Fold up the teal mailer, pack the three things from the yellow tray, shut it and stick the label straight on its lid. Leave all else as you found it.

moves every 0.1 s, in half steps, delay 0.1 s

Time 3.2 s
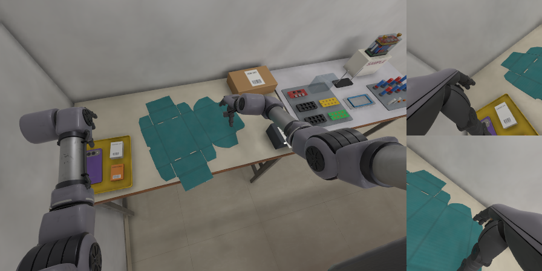C561 R536673379499600500473500596096t515488623i526605624m505606625r484606622l460602603e572584292 L408646338500600500526500404096t515512623i526395624m505394625r484394622l460398603e449590243

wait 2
R496498501501500501500
R491494502503498503500
R487490503504498504500
R484486506504496507500
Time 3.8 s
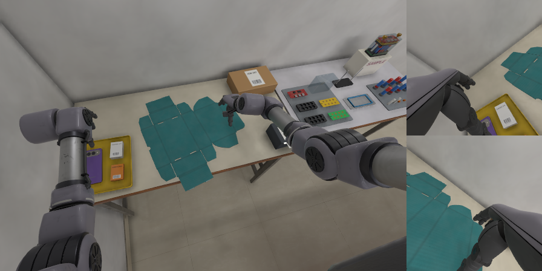C561 R534672379498600501472498596096t515488623i526605624m505606625r484606622l460602603e572584291 L408646338500600500526500404096t515512623i526395624m505394625r484394622l460398603e449590243

R480482510505496509500
R477478513508496509500
R474474513509496510500
R472470514511496512500
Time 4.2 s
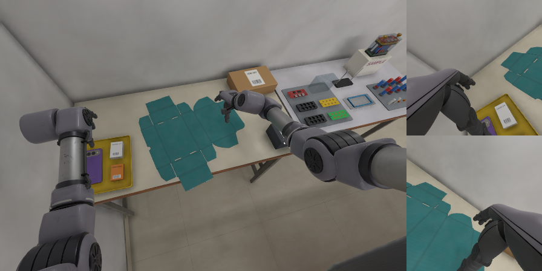C561 R529667381491599506470492595096t515488623i526605624m505606625r484606622l460602603e571584291 L408646338500600500526500404096t515512623i526395624m505394625r484394622l460398603e449590243

R472466517512498513500
R473464518515498514500
R478458520518500514500
R483456523518502514500
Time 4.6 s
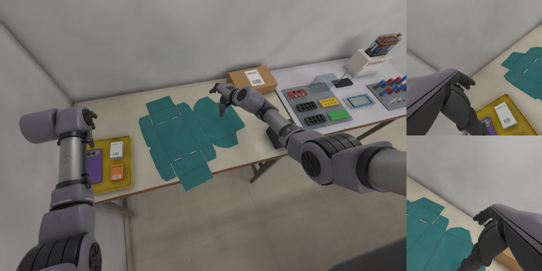C561 R523659386481597516469479593096t515488623i526605624m505606625r484606622l460602603e569585289 L408646338500600500526500404096t515512623i526395624m505394625r484394622l460398603e449590243

R488454526516504512500
R495454528518506511500
R503456527518508511500
R511460525516512510500
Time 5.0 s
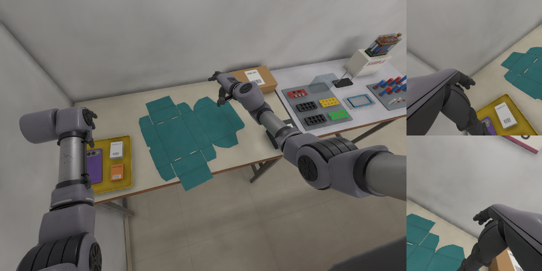C561 R521649392473592529475464590096t515488623i526605624m505606625r484606622l460602603e567586287 L408646338500600500526500404096t515512623i526395624m505394625r484394622l460398603e449590243

R520464525514514507500
R527470524511516506500
R533478522510518505500e484502490
R537490515505520503500e481502490
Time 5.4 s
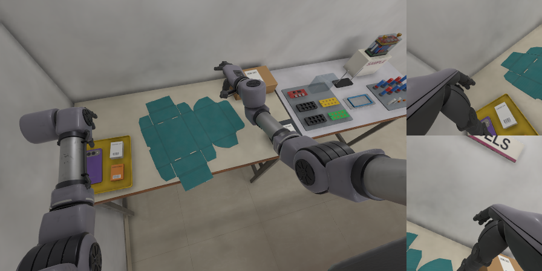C561 R526641398471587540487455588096t515488623i526605624m505606625r484606622l460602603e566586286 L408646338500600500526500404096t515512623i526395624m505394625r484394622l460398603e449590243

R539502508500520500500e485502492
R538506507496518498500e486500493
R534514502490518498500e483500496
R528518499486516496500
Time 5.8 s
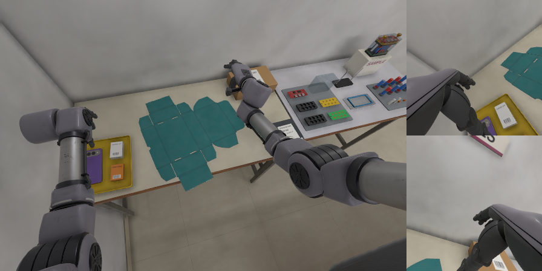C561 R534642400476587543500456590096t515488623i526605624m505606625r484606622l460602603e562587284 L408646338500600500526500404096t515512623i526395624m505394625r484394622l460398603e449590243

R520518498481512493500
R506510500478506490500
R487502501474498488500
R467490499469488490500
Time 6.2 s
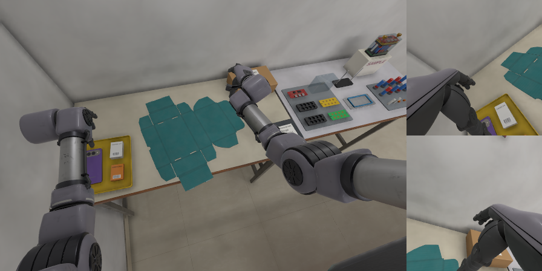C561 R537646400484594531505470595096t515488623i526605624m505606625r484606622l460602603e558586285 L408646338500600500526500404096t515512623i526395624m505394625r484394622l460398603e449590242

R448476501468476491500
R434460497469464492500
R421446492475454496500
R413432486480446499500
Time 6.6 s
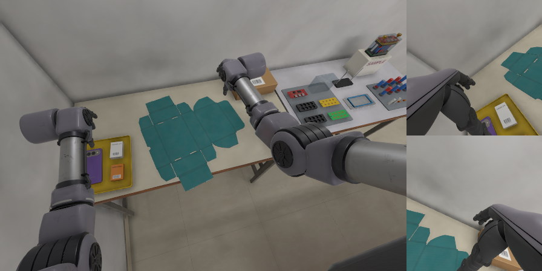C561 R525640398486599506483492598096t515488623i526605624m505606625r484606622l460602603e552580292 L408646338500600500526500404096t515512623i526395624m505394625r484394622l460398603e449590243

R410420483484440500500
R412414479490434504500
R418408474495432507500
R421404468501430510500
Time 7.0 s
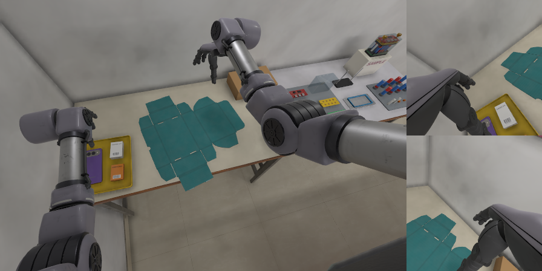C561 R506622393486599490440500580096t515488623i526605624m505606625r484606622l460602603e545572300 L408646338500600500526500404096t515512623i526395624m505394625r484394622l460398603e449590242

R427404466505430512500
R438408466508434512500
R450412467511438512500
R457416466513442512500
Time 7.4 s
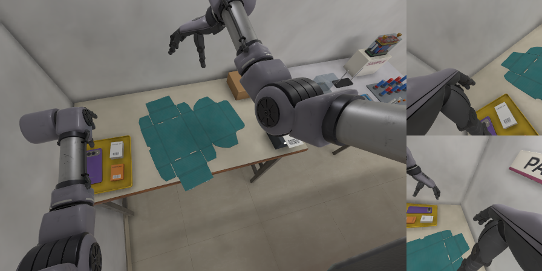C561 R490601385485598487409491539096t515488623i526605624m505606625r484606622l460602603e541565306 L408646338500600500526500404096t515512623i526395624m505394625r484394622l460398603e449590243

R464424468515446514500
R472436471513454512500
R479444476512460511500
R481452479511466509500
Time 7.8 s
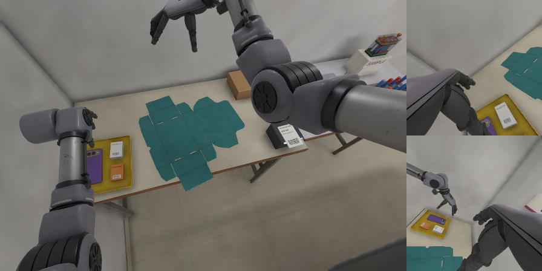C561 R482585378480598492402479499096t515488623i526605624m505606625r484606622l460602603e538559309 L408646338500600500526500404096t515512623i526395624m505394625r484394622l460398603e449590243

R488464484508472509500
R491474487507480507500
R496484493504488504500
R497492497501494501500
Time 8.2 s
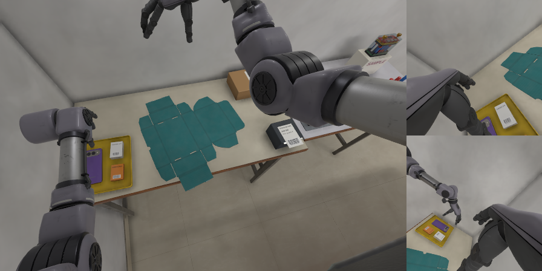C561 R480578374475597494406474479096t515488623i526605624m505606625r484606622l460602603e536555311 L408646338500600500526500404096t515512623i526395624m505394625r484394622l460398603e449590243

R500498500
hold
hold
L499476517503508500500
L499448535506514500500
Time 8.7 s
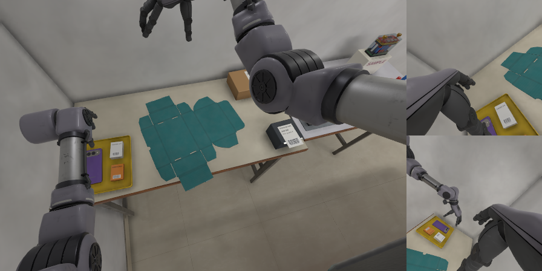C561 R480577374475597494406474478096t515488623i526605624m505606625r484606622l460602603e536555311 L408646338500600500526500404096t515512623i526395624m505394625r484394622l460398603e449590243

L497426551507520499500
L499418557509524498500
L498412561510526499500
L496410562510526499500
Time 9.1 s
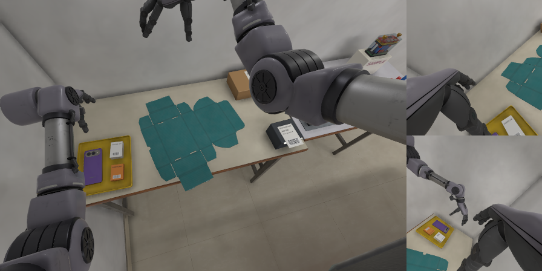C561 R480577374475597494406474478096t515488623i526605624m505606625r484606622l460602603e536555311 L408632348501600505512505401096t515512623i526395624m505394625r484394622l460398603e445587249

L498412561510524499500
R500500500 L499414559510524499500
L498414561511526498500
L496412562510524496500
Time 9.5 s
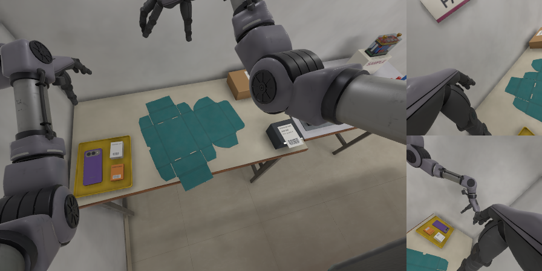C561 R480577374475597494406474478096t515488623i526605624m505606625r484606622l460602603e536555311 L407613362503599512493513401096t515512623i526395624m505394625r484394622l460398603e439579261

L498412561509524498500
L498412561510524499500
L498416558510524499500
L499418557510524499500
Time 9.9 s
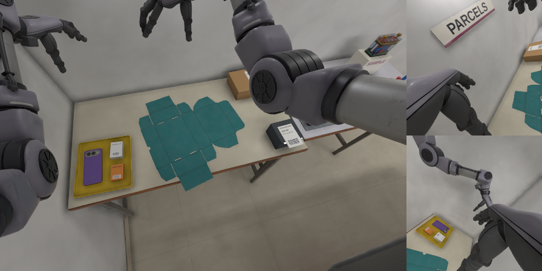C561 R480577374475597494406474478096t515488623i526605624m505606625r484606622l460602603e536555311 L407593376507598519474520405096t515512623i526395624m505394625r484394622l460398603e433566275

L497432548508520501500
L496448535506514500500
L499472517503506500500
L501490504501502499500
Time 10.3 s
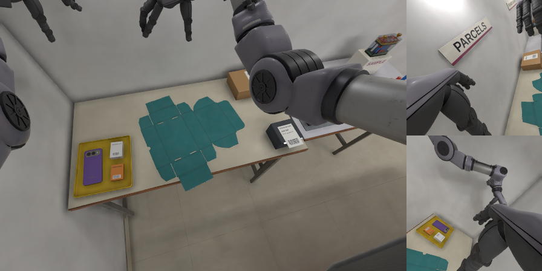C561 R480577374475597494406474478096t515488623i526605624m505606625r484606622l460602603e536555311 L406578386510597523460525412096t515512623i526395624m505394625r484394622l460398603e430549286

hold
L499502501
hold
L500500500
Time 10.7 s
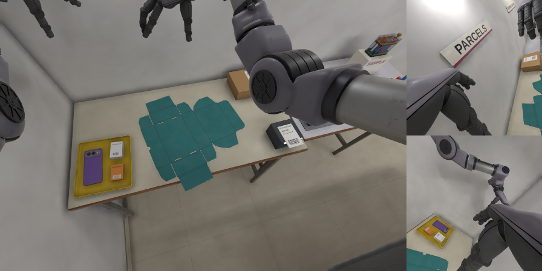C561 R480577374475597494406474478096t515488623i526605624m505606625r484606622l460602603e536555311 L406577387511597524460526412096t515512623i526395624m505394625r484394622l460398603e429548287

hold
Lt517491502i501493497m500497500
Lt548461497i502480490m500484497r499492498l500498499
Lt558431479i503471482m500471491r498479491l499493496
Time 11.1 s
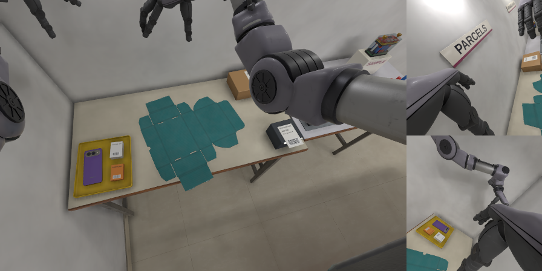C561 R480577374475597494406474478096t515488623i526605624m505606625r484606622l460602603e536555311 L406577387511597524460526412096t526507625i526391623m505391625r484393622l460398603e429548287

Lt536413459i504470476m500463482r497474486l497486489
Lt497423456m500471481r497474481l497485487
Lt480453472m500485487l497486487
Lt484482490i500498498m500494494r499494495l499494494
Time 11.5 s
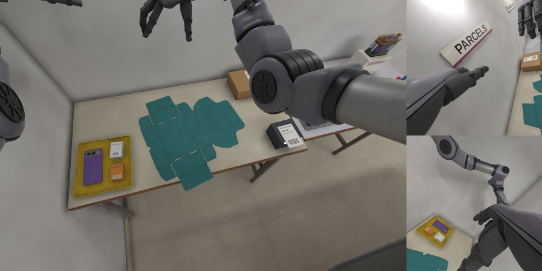C561 R480577374475597494406474478096t515488623i526605624m505606625r484606622l460602603e536555311 L406577387511597524460526412040t572409581i530359599m505350606r481362604l457385593e429548287

Lt490496500i499504505m500506506r500501502
Lt492506509i499511510m500553524r502523515l501505505
Lt488513515i498520517m500600502r507576514l509543516
Lt480518515i498521515m500596457r508599474l516576495
